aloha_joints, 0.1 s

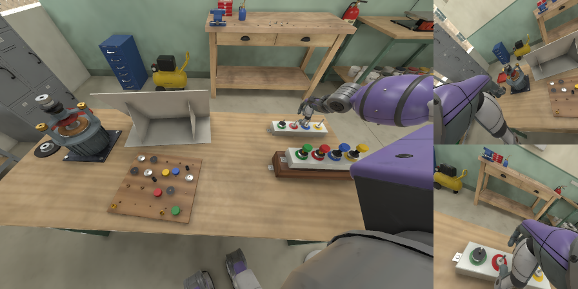R joints 65 90 -71 87 60 -28 62, 445 -577 106, 10 12 -99, 78 -62 0, 26, tips 16 18 107, 16 75 108, 7 44 74, -10 40 66. L joints 81 116 -30 128 106 -69 23, 339 382 429, 0 0 -100, -100 0 0, 96, tips 15 12 123, 21 -106 124, 4 -106 125, -12 -107 122. Torso joints 450. Base. Head -24 53. Camera 146 -30 567, 55 -25 -80, -41 -91 0
[1.405, 2.032, -0.532, 2.226, 1.842, -1.197, 0.405, 1.00, 0.015, 0.012, 0.123, 0.021, -0.106, 0.124, 0.004, -0.106, 0.125, -0.012, -0.107, 0.122, 1.128, 1.563, -1.236, 1.516, 1.042, -0.486, 1.091, 0.27, 0.016, 0.018, 0.107, 0.016, 0.075, 0.108, 0.007, 0.044, 0.074, -0.010, 0.040, 0.066, 0.450, 0.000, 0.000, 0.000, -0.420, 0.926]

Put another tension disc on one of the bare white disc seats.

[1.406, 2.033, -0.533, 2.226, 1.843, -1.196, 0.405, 1.00, 0.015, 0.012, 0.123, 0.021, -0.106, 0.124, 0.004, -0.106, 0.125, -0.012, -0.107, 0.122, 1.130, 1.532, -1.208, 1.641, 0.885, -0.573, 1.237, 0.27, 0.016, 0.018, 0.107, 0.016, 0.075, 0.107, 0.007, 0.044, 0.074, -0.010, 0.040, 0.065, 0.450, 0.000, 0.000, 0.000, -0.423, 0.926]
